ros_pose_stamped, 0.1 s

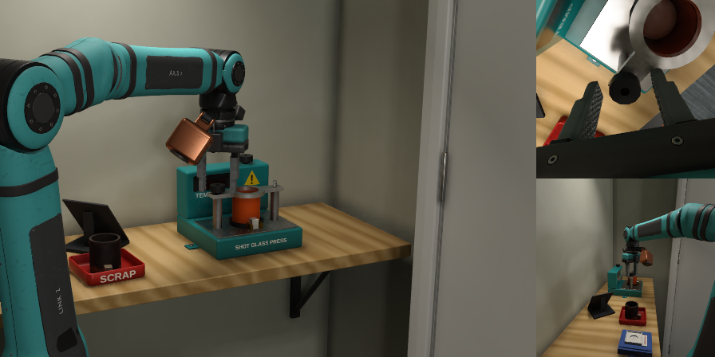R 517 -70 130, 0 0 -100, 15 -99 0, 50. Camera -1045 -707 573, 92 31 -25, 33 -94 2
pose: {position: {x: 0.5168, y: -0.0695, z: 0.1295}, orientation: {x: -0.997, y: -0.076, z: -0.001, w: 0.000}}
gripper: {position: 0.0505}

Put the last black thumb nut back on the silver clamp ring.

pose: {position: {x: 0.5167, y: -0.0693, z: 0.1300}, orientation: {x: -0.993, y: -0.120, z: 0.000, w: 0.000}}
